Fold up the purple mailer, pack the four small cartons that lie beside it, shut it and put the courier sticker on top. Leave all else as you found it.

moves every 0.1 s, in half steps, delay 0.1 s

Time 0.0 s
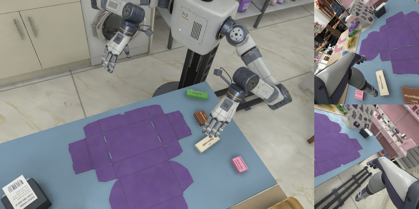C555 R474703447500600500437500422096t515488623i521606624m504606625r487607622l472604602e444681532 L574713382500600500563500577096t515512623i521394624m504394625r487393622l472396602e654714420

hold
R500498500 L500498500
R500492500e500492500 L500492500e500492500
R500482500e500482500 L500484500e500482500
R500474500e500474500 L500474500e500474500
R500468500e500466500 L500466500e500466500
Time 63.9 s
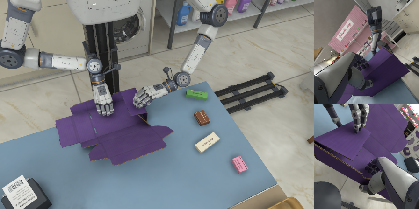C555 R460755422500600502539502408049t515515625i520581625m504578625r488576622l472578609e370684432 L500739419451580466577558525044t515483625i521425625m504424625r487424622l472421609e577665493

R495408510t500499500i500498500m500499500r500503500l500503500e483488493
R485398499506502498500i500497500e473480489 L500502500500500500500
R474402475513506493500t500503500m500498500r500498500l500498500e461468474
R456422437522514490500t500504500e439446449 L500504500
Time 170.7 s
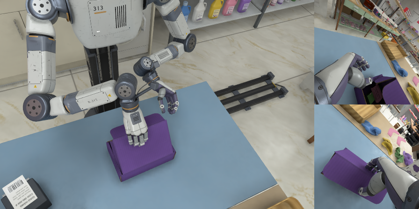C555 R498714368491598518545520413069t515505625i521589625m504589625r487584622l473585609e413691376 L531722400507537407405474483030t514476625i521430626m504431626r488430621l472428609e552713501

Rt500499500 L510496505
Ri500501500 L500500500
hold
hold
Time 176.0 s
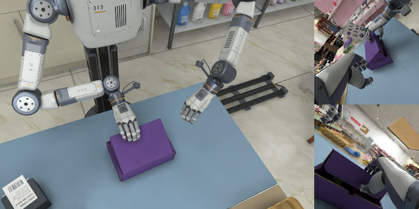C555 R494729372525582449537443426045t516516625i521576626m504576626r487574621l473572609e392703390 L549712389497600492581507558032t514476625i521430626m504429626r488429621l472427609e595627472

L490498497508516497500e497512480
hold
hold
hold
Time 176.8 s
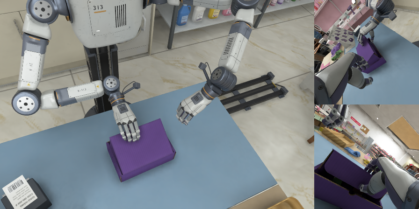C555 R494729372525583450537444426046t516516625i521576626m504576626r487574621l473572609e392702390 L547712389500600500590500544032t514476625i521430626m504429626r488429621l472427609e594630466

R496520506528500513500i500496500m500497499
R497516503531500515500t500507499m500495499
R498512501531500515500t500504499i500497500m500496499e513494483
R498508501531500515500t500501500i500500499m500498500
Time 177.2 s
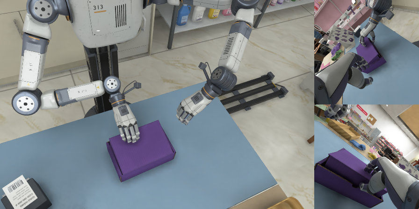C555 R493733374517592466541462417042t516520624i521575625m504578626r487574621l473572609e393702389 L547712389500600500590500544032t514476625i521430626m504429626r488429621l472427609e594630467

R498508501531500515500t500499500i500501499m500501500r500501500l500501500
R500510500531500515500t500498500i500502500
R500512500531500516500t500498500i500501500
R500512500531500516500t500498500i500501500m500501500r500502500l500502500
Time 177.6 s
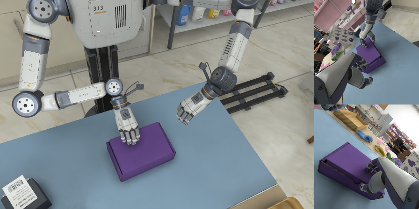C555 R492735375508599486544484412044t516519624i521576625m504579625r487575621l473572609e396701386 L547712389500600500590500544032t514476625i521430626m504429626r488429621l472427609e594630467

R501512497529500515500m500499500r500501500
R500510500518500508500r500501500l500501500
R500504500508500504500
L500500500
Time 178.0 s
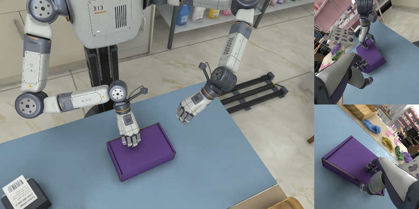C555 R492737375498600504545504411047t516517624i521577625m504580625r487576621l473574609e399700384 L547712389500600500590500544032t514476625i521430626m504429626r488429621l472427609e594630467

Rm500498501
hold
R494484500495498498500t499499500i500501501m500496500r500502500l500506500
R480450499484498491500m500496500e473484489
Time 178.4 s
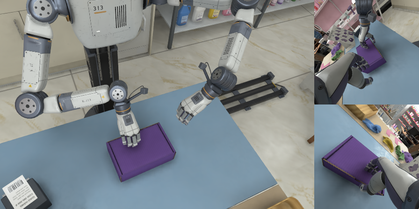C555 R492736375498600504545505411047t516517624i521577625m504580626r487576621l473574609e400700384 L547712389500600500590500544032t514476625i521430626m504429626r488429621l472427609e594630467

R447432489479494488500t499503500i500499500m500499499r500499500l500503500e433468486
R405448477487490492500t500508499i500496499m500499499e384450490
R372468467495486498500t500504500i500498500m500499500r500497500l500497500e344428504
R359476463500484500500t501510499i500494500m500496500e331406520
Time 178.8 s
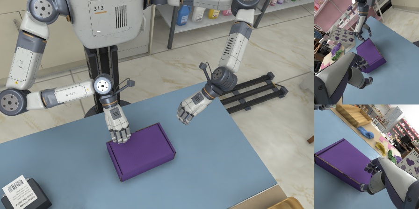C555 R479726372503600493550493413040t515521624i521575625m504577625r487576621l473579609e387694382 L547712389499600500590500544032t514476625i521430626m504429626r488429621l472427609e594630467

R359476463500484500500t500498500i500501500m500499500r500497500l500497500e334382534
R362476464500486500500t500507499i500496500m500498500
R362476464500486500500t499498501i500498500m500496500r500497500l499497500
R362476464502484499500t500505500i500496500m500499500
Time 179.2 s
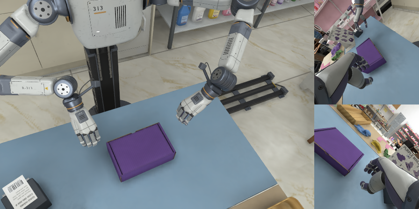C555 R450721364504600493559492419032t515526623i521572625m504574625r487573621l473575609e354672388 L547712389500600500590500544032t514476625i521430626m504429626r488429621l472427609e594630467

R361476462499484498500t500498501m500496500r500497500l500497500
R359476463499484498500t500505499i500497500m500499500
R367480467500486500500t501512497i499493499m500496499r500497500l500497500
R383480470500488500500t500502500i500499500m500499500
